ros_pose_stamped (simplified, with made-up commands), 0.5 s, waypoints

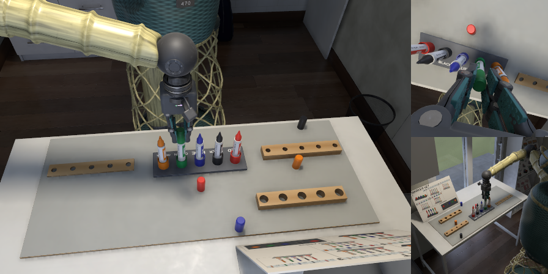R 630 -140 162, 0 0 -100, -21 -98 0, 19. Camera 1170 -267 781, -61 22 -76, 32 95 2
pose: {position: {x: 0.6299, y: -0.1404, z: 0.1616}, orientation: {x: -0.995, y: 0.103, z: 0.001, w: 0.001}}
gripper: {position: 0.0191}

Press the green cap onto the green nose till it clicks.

pose: {position: {x: 0.6299, y: -0.1401, z: 0.1556}, orientation: {x: -0.995, y: 0.103, z: 0.003, w: 0.001}}
gripper: {position: 0.0411}
